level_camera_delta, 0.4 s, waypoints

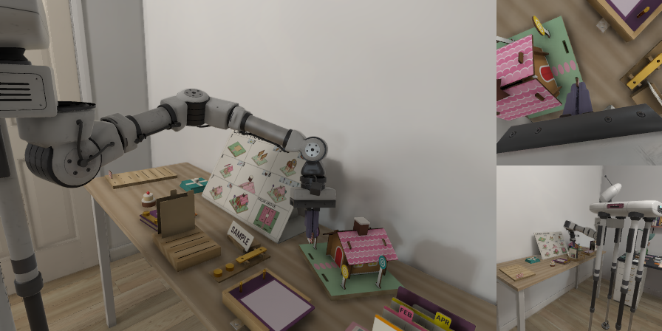R 184 393 705, 2 98 -21, -100 0 -9, 2. Base. Camera 1301, 1 29 96, 100 -4 0

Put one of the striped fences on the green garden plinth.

R509535495500489500498 B500500500
